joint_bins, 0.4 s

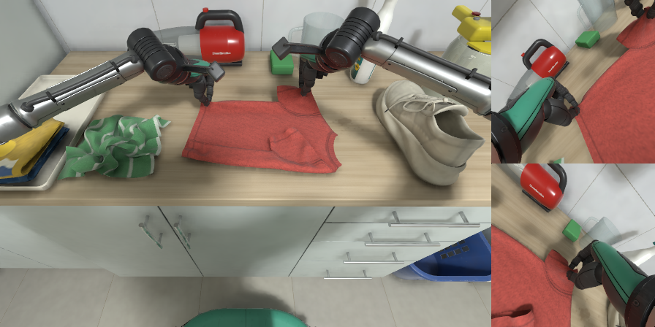R joints 78 42 -72 97 41 -68 54, 624 -141 944, 13 0 -99, 99 4 13, 0, tips 15 40 123, 17 55 124, 7 45 63, -10 43 56, -22 41 51. L joints 73 39 -70 93 46 -58 39, 621 99 914, 12 -4 -99, -94 30 -13, 0, tips 16 -40 123, 17 -54 123, 7 -45 62, -10 -43 56, -22 -42 51. Torso joints 248. Base. Head 0 46. Camera 132 0 1292, 60 0 -80, 0 -100 0

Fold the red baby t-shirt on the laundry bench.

124 137 129 153 110 120 148 0 128 128 128 128 127 127 128 128 128 128 128 128 128 128 128 122 136 130 141 113 135 140 0 128 128 128 128 128 128 128 128 128 128 128 128 128 128 128 128 128 128 128 128 128
